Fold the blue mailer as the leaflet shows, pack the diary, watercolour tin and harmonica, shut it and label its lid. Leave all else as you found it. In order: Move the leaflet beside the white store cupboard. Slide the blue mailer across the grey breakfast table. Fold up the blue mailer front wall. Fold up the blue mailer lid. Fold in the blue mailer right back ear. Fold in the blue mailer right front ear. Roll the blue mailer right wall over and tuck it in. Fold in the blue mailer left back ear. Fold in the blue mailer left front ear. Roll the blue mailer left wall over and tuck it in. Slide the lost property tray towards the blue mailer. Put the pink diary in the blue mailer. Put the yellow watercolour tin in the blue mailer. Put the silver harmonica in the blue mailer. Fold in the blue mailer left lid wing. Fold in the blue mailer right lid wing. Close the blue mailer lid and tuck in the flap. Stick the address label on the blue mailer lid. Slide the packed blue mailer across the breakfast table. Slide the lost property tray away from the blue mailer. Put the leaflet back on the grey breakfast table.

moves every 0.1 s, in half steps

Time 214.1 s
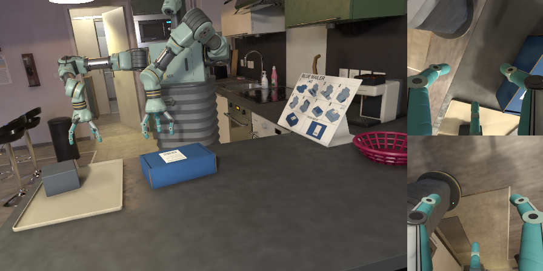C517 R347590579500599510412495547139t500423647i567539647m433539647e318506632 L440581545502600494594496466103t500560646i552470646m448470646e492475542

R500498502
hold
hold
hold
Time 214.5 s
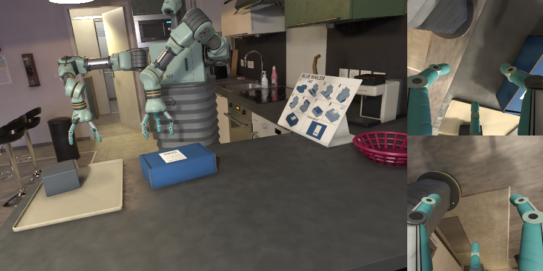C517 R346590579500599510412495547139t500423647i567539647m433539647e318506632 L440580545502600493594496466103t500560646i552470646m448470646e492475542

B501499501
B504495511
B511489528
B519481546
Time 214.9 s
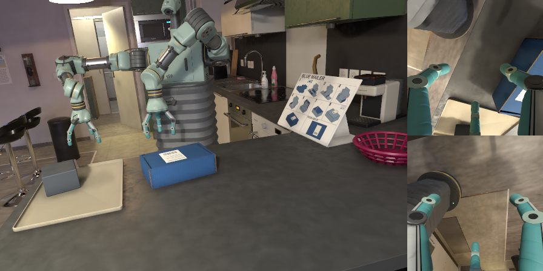C517 R347589572499600510410495543139t500423647i567539647m433539647e316506626 L443580543502600493596496471103t500560646i552470646m448470646e493475541

B524476557
B526475560
B524477555
B518482543
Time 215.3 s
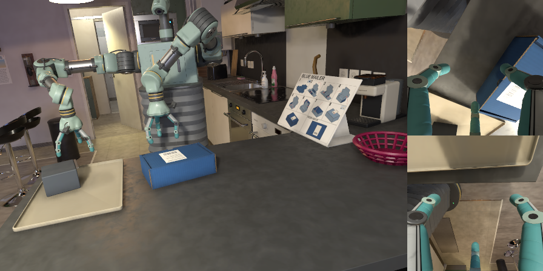C517 R348591542498599511404495527139t500423647i567539647m433539647e310506593 L446581529504600495599496487103t500560646i552470646m448470646e498476539

B510490525
hold
hold
L504496507
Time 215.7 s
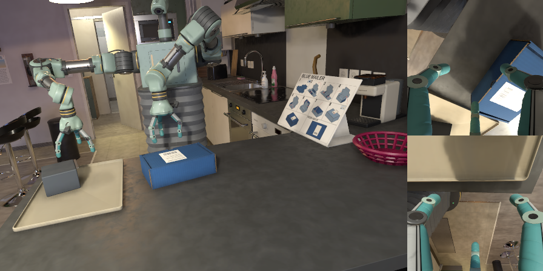C517 R350589540497600510403495525139t500423647i567539647m433539647e309506585 L450580530503600494599496490103t500560646i552470646m448470646e501475538

hold
hold
hold
hold
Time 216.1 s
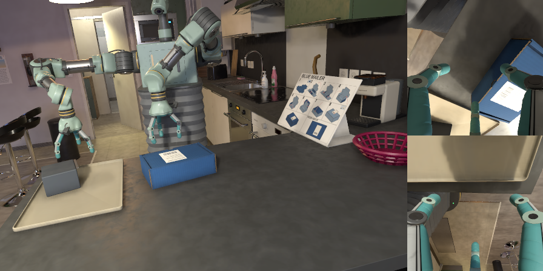C517 R349590539498599510403495525139t500423647i567539647m433539647e310506585 L449581529503600494599496490103t500560646i552470646m448470646e500476538

hold
hold
hold
hold
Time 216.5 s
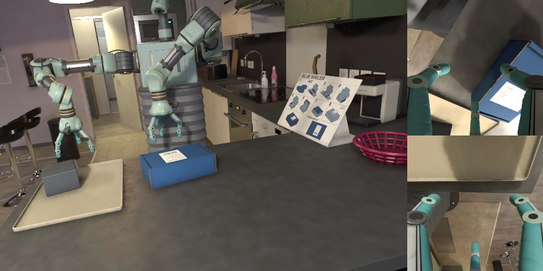C517 R350590540497599510403495525139t500423647i567539647m433539647e309506585 L449580529503600494599496490103t500560646i552470646m448470646e500475538

R500502502 L502502502
R503522504 L502526502498500498500
R503542505498500500500 L507552503494500499500
R504554507 L507572503491500498500e492568479
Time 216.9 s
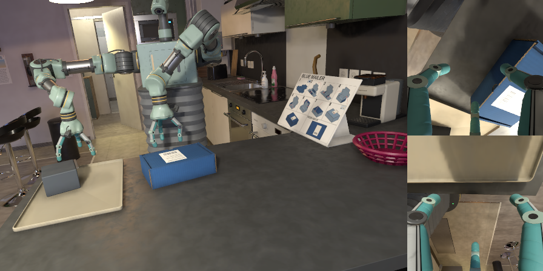C517 R350595540497600510403495525139t500423647i567539647m433539647e310507584 L449586529504600492599495490103t500560646i552470646m448470646e499478537

R503552505 L509574502491500498500e507586476
R505542503498500498500 L508558498e518580480
R504530499e506520489 L511538492496500499500e520556488
R504516491 L511522485496500499500e513536493
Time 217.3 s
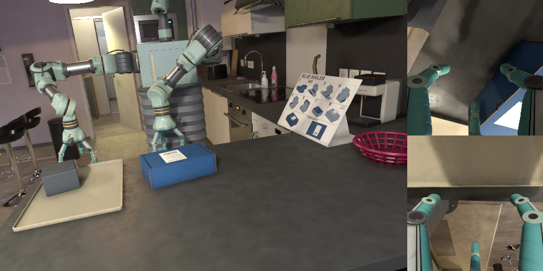C517 R350603540498600509403496525139t500423647i567539647m433539647e311509582 L451596528505599489599494490103t500560646i552470646m448470646e501491534

R507506484 L511514483
R508498480 L510506481
R510498478 L512502479
R509496476 L514498477
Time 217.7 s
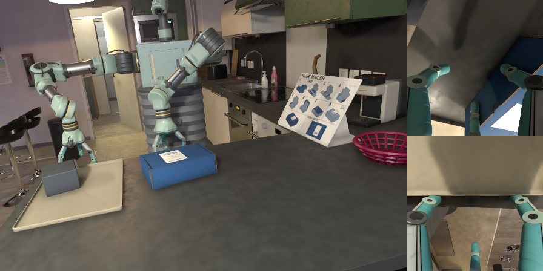C517 R351603537498600509403496524137t500425647i566539647m433539647e312510579 L452598524506599488599493490103t500560646i552470646m449469646e503494534

R511496467 L515498474
R511496457t500497499 L516498470
R513496444496504503500t500495499i503498500 L517500464
R515496436t500493498i504497499 L520500457m499501500
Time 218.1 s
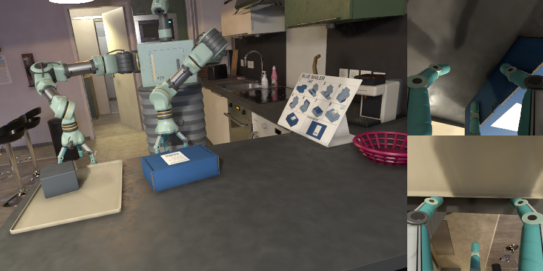C517 R353603532498599510403496523135t500427648i563542647m433539647e314511574 L455598519506599488599493490103t500559646i552470646m449469646e505495533

R518496431t500492498 L523500452
R519496426496506501500i506497499 L523500452m499501501
R521496424t500492497i507497498 L523498454m499501501e522518499
R521496422496506501500t500492497i509497498 L523498454e531530500
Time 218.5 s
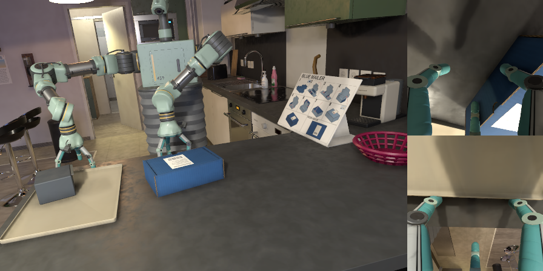C517 R355603522498599510403495525134t500425647i561541647m433539647e319511566 L459598510505599488599493490103t500559646i552470646m448470647e509497533

R520496420t500491497i510497498 L525498452e529530500
R522496418i512497497 L524498448m500501500
R523496415t500491497i513497497 L526500448
R525496413i514497497 L524500448
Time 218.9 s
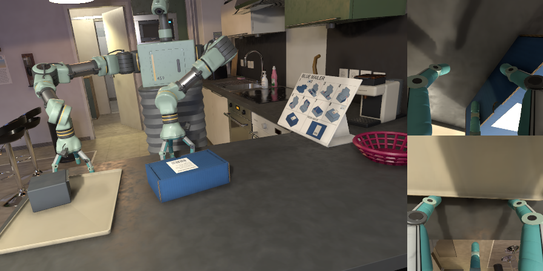C517 R358603510497599510404495526135t500424647i560541648m433539647e325512558 L463598501506599488599493490103t500559646i552470646m448470647e513502533

R525496413t500491497i516497496 L524500450
R525496413i517497496 L524498450
R523496415i519497495 L524498450m500501499
R522496420i520497494 L523498452
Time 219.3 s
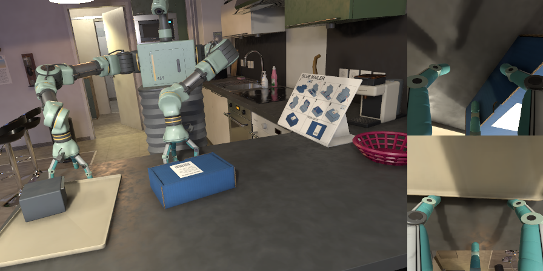C517 R361603497497600510404495528135t500423647i559541648m433539647e334513549 L467598492505599488599493490102t500559646i552470646m449471647e515505533

R523496422i521497494 L522500457m499500499
R522494428498496498500t500492497i522497493 L520500459
R520494430i523497493 L519498461
R520494439498494498500i524497492 L517498464
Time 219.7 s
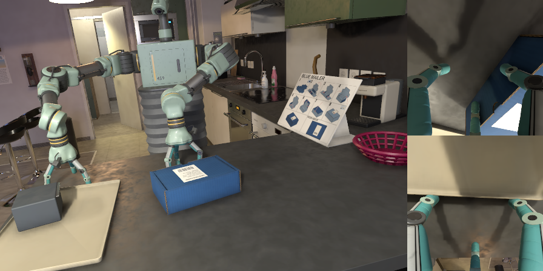C517 R364604486497599510404495528138t500420646i561541648m433539647e343515542 L470598485506599488599493490103t500559646i552470646m448471646e515508533

R519494445t500495498i524497492 L516498470
R517494454i525496492 L515498476m499499500
R514494460t500497499 L512498481
Rt500498500i524494492 L508498488
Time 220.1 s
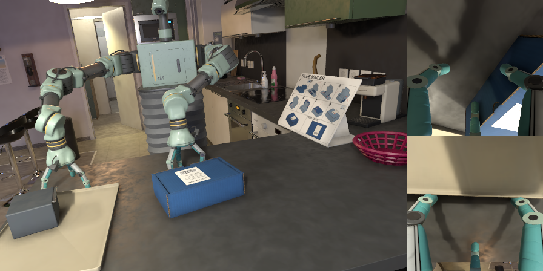C517 R366604480498599510404495528142t500418645i566542647m433539647e350517537 L472598480505599488599493490103t500559646i552470646m448470646e514510533

Rt500499500i523493492
R502490502t500501500i523492492 L498496509
R500484512 L492490522
R499460516t500503501i522492492 L487474535m500500501
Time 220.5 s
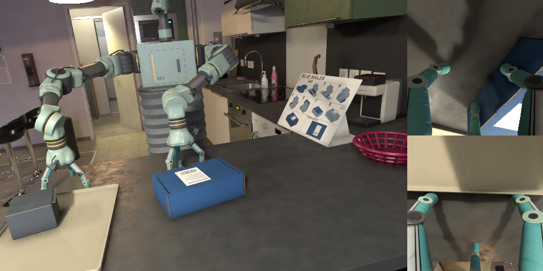C517 R365603481498599510404495528142t500419645i572538646m433539647e349517538 L471597482506599488599493490104t500559646i552470646m448470646e514509533

R501440514t500503501i519494492 L486458540
R502442508496492501500t500503501i516495493 L490460533m501500500
Ri500500499
Ri485504506 L502494508500500500500
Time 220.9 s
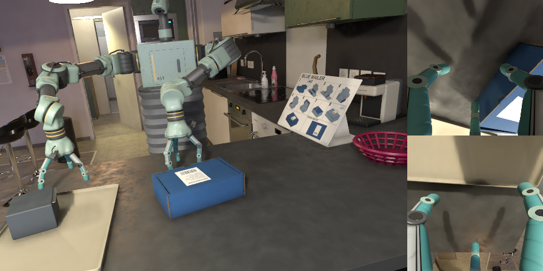C517 R366596482498600508403496525142t500422646i583534641m433539647e345511540 L470592486506599488599493490103t500559646i552470646m449470647e517503534

Ri483505506
Ri488503504 L500498502
Ri493502502
hold
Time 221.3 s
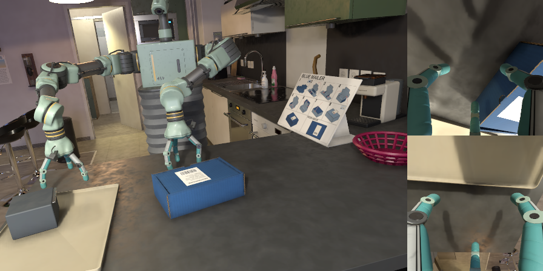C517 R365596482498600508403496525140t500422646i568538646m433539647e345511540 L469592486506599488599493490103t500559646i552470646m449470646e516503534

hold
hold
R501494504
hold
hold
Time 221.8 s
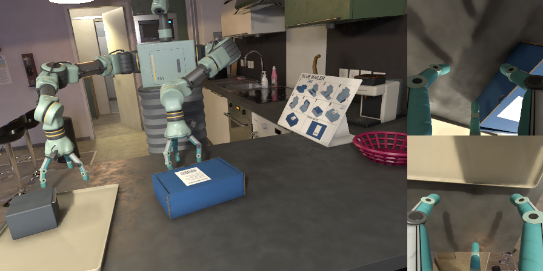C517 R365596482498600508403496525139t500422646i567539647m433539647e345511540 L469592486506599488599493490103t500559646i552470646m449470646e516503534

hold
R497474517 L510454498496498503500t500496500i496502500m504503500e507470503
R490450531 L518416488491496508500t500488500i489506500m511507500
R484432540 L527406453478488523500i489506500
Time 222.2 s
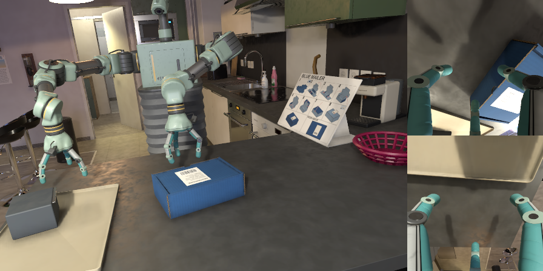C517 R364591485498600508403496525139t500422646i567539647m433539647e342508542 L471584484503599484600496492088t500552646i545474646m455474646e519498534

R481432545 L529434422465480538500t500492500i489506500m511506500
R480440549 L540456396455474548500t500496500i490506500m510506500
R476448552 L548462388449474551500t500494500i490506500m510506500
R471454555 L561456393449476549500t500489500i496503500m504502500
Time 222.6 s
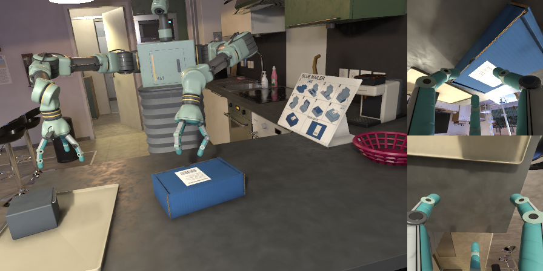C517 R359581493497600508403496525139t500422646i567539647m433539647e333501549 L477575465480589458597523504065t500544646i534480646m467481647e533499538

R465458558 L570450404448478546500t500489500i496503500m504502500e580536532
R466460562 L583440417449480541500t500497500i495503499m505503499e579536537
R464460565 L590438432450482537500t500489497i480511494m520512494
R466460562 L601436444452484535500t500495499i495503499m505503499
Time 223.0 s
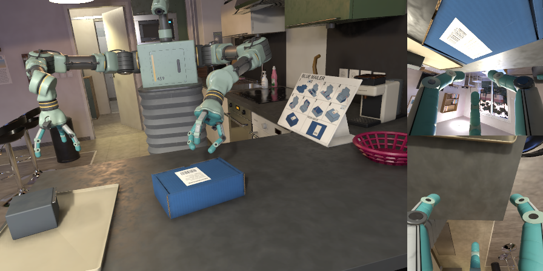C517 R353574504498600508403496525139t500422646i567539647m433539647e324498560 L491564449468565431588548504039t500532645i522487644m478487644e548505544

R466458560 L608436457453488530500t500485496i487507495m513508495
R468458560 L616436470454492524500t500504502i509495503m491495503
R468460562 L619436481457494519500
R466460562 L620438497459496517500
